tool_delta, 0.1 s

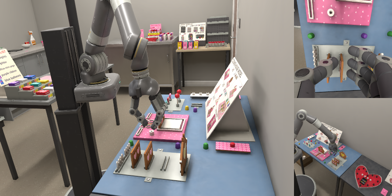R -24 404 846, 9 100 -2, 96 -10 -27, 19, tips 0 -23 176, 30 20 178, 0 20 178, -30 20 178. Base. Camera 546, -3 34 94, 100 9 0

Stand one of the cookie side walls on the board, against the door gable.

R453502519499499500501t500500500i500500500m500500500r500500500 B500500500
